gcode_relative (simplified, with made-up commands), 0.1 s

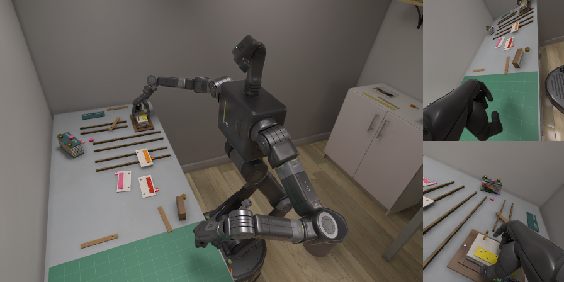R 351 -622 885, 0 30 -95, 100 -1 0, 47, tips 16 4 125, 15 90 125, 6 44 73, -10 41 62, -21 39 58. L 328 379 966, 0 0 -100, -64 77 1, 13, tips 17 -27 106, 17 -67 108, 6 -43 74, -10 -40 66, -21 -39 60. Base. Camera 576 853 1811, -35 -72 -61, -92 39 6

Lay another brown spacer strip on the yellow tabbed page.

T1 G91 G1 X0.0 Y0.4 Z6.3 A0.0 B0.0 C0.0 S48.2
T1 M100 (thumb) -1.6 -0.4 0.2
T2 G91 G1 X0.0 Y0.0 Z0.0 A0.0 B0.0 C0.0 S13.0
